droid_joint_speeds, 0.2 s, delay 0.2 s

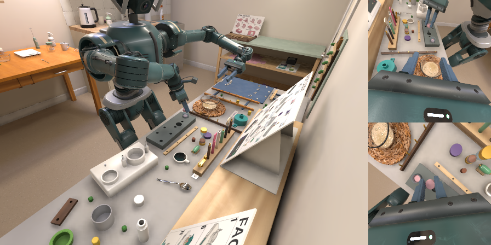R joints 101 19 -110 131 -115 60 -110, 313 23 115, 23 31 -92, 77 -64 -2, 23. L joints 88 81 -99 93 -29 86 78, 367 309 196, -21 -85 -48, -97 26 -3, 54. Torso joints 362. Base. Camera 741 -650 605, -44 68 -59, 82 57 4

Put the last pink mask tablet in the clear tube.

[-0.17, -0.19, -0.10, -0.12, -0.23, -0.06, 0.00, 1.00, 0.00, 0.00, 0.00, 0.00, 0.00, 0.00, 0.00, 0.51, 0.000, 0.000, 0.000, 0.00]
